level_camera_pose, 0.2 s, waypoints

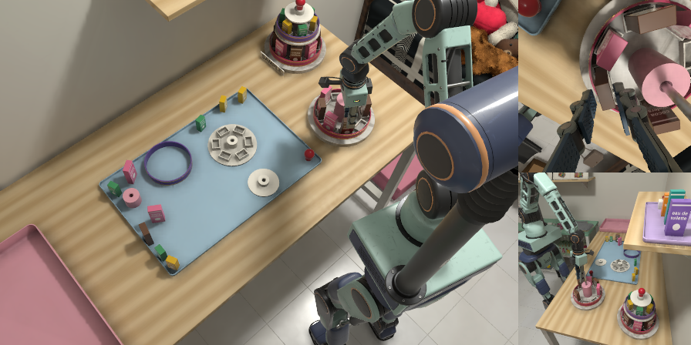R 301 1265 904, 11 99 2, -11 -1 99, 27. Base. Camera 1374, 2 87 49, 100 -2 0
R575816476511599502489499599027 B500500500

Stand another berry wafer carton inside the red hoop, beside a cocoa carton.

R572810475511599502490499600027
